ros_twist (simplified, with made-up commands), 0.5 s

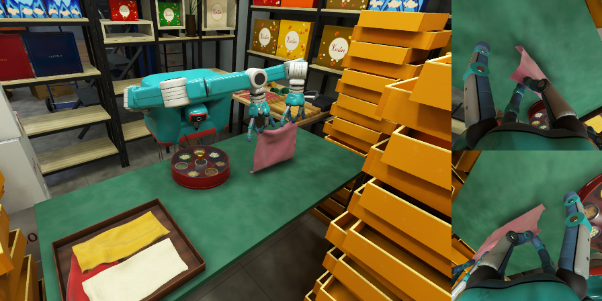R 492 77 213, 19 13 -97, -97 -12 -21, 0, tips 0 6 119, 75 0 122, 0 17 121, -76 0 122. L 488 271 215, 11 0 -99, 99 3 11, 0, tips 0 1 123, 75 0 122, 0 -8 127, -75 0 122. Base. Camera 1097 -560 648, -68 52 -52, 59 81 4

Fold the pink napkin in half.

right_twist: {linear: {x: 0.054, y: 0.007, z: -0.050}, angular: {x: 0.00, y: -0.11, z: -0.01}}
right_gripper: {position: 0.000}
right_thumb: {thumb_x: 0.000, thumb_y: 0.000, thumb_z: 0.000}
right_index: {index_x: 0.000, index_y: 0.000, index_z: 0.000}
right_middle: {middle_x: 0.000, middle_y: 0.000, middle_z: 0.000}
right_ring: {ring_x: 0.000, ring_y: 0.000, ring_z: 0.000}
left_twist: {linear: {x: 0.052, y: 0.006, z: -0.051}, angular: {x: 0.00, y: -0.11, z: 0.00}}
left_gripper: {position: 0.000}
left_thumb: {thumb_x: 0.000, thumb_y: 0.000, thumb_z: 0.000}
left_index: {index_x: 0.000, index_y: 0.000, index_z: 0.000}
left_middle: {middle_x: 0.000, middle_y: 0.000, middle_z: 0.000}
left_ring: {ring_x: 0.000, ring_y: 0.000, ring_z: 0.000}
cmd_vel: {linear: {x: 0.000, y: 0.000}, angular: {z: 0.000}}
